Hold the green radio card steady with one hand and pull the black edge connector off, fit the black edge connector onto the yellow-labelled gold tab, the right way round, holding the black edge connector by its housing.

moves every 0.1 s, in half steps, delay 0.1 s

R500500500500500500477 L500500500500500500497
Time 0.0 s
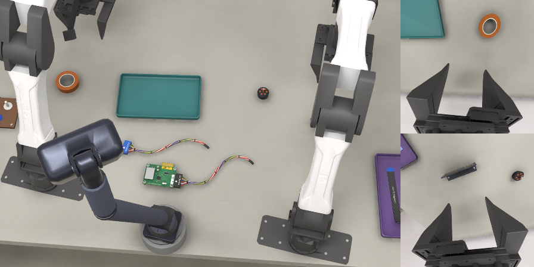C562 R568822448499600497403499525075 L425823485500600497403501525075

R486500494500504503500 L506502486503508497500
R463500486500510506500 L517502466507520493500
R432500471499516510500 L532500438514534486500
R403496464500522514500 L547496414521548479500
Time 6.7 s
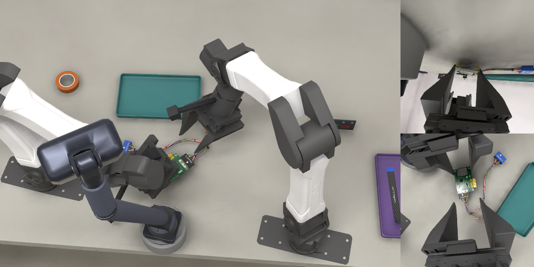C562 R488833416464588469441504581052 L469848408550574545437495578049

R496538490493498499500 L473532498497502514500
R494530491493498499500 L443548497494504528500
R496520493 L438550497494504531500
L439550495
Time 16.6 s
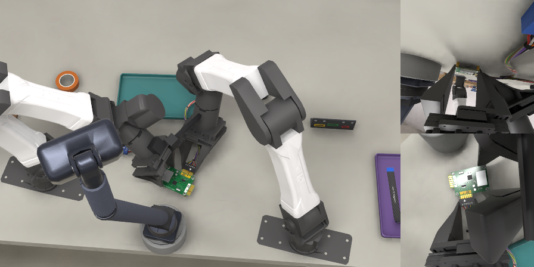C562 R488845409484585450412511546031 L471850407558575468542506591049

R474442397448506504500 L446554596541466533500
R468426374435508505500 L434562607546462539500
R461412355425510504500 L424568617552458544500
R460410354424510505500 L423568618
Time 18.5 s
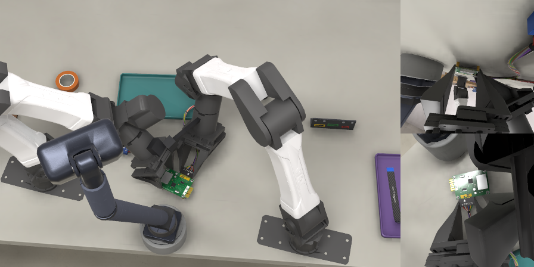C562 R487846407483585450413511548031 L471850406557575466544508590049

R507512530518496499500
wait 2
R503506514510498499500 L472524503501496516500
R501502504503500500511 L484514498501498507500
R500502503501500501500 L487512501501498507500
L487512504
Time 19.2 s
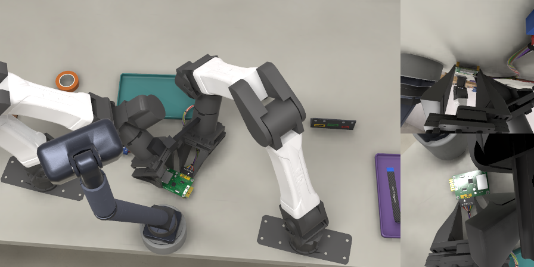C562 R487846407483584449413512548042 L471850405557574465544508589049

hold
R500500506 L487512504503498506514
R504492513 L496506504503498503500
R508478523503500500508 L501502504503498500500
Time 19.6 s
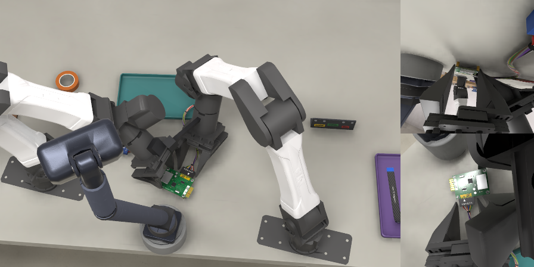C562 R487845407483584449413511548042 L471850405557574465544508589063

R517458528507500499500 L503502506503498500500
R527442527511498497500 L503500506
R534432520514498497500 L501484507
R535426516518498496500 L499462507
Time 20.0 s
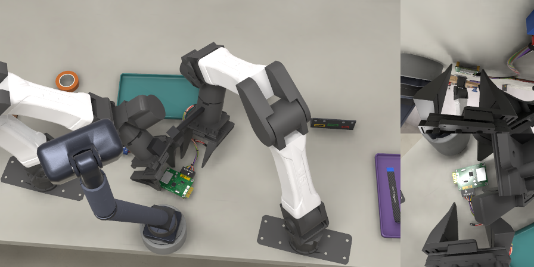C562 R492837411485587453413511549050 L471850405557575465544509589063

R534430512518498496500 L496434510
R530438507516498496500 L493416516
R525452503513498496500 L486414517
R521462502510498496500 L483424514501500496500
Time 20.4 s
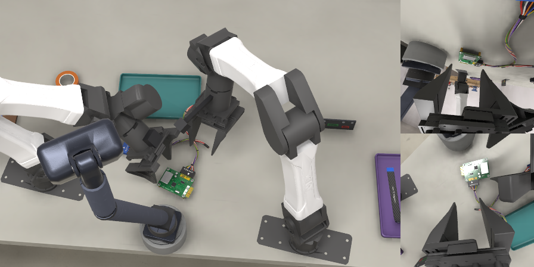C562 R497827413488591461413510549050 L468837407557575466543508590063

R513474502 L483444508
R508482503506500500500 L489458506
L494470503
hold
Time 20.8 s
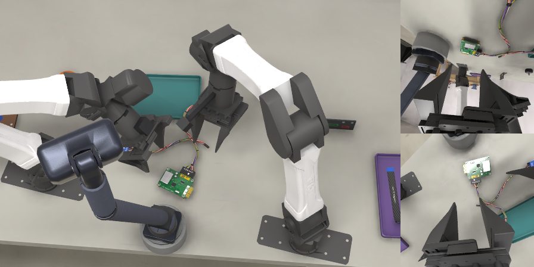C562 R498825413489592462413510549050 L466830408557575466543508590063

hold
hold
hold
hold
